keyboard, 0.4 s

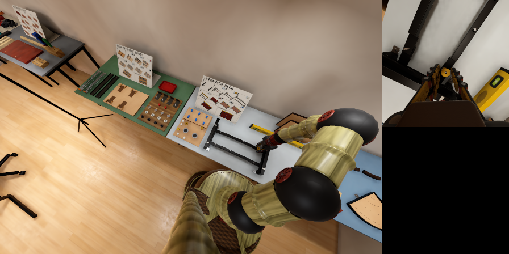R 537 990 252, 1 100 1, -13 -1 99, 32. Base. Camera 1057, 0 92 40, 100 0 0

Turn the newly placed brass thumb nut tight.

> q20 x32
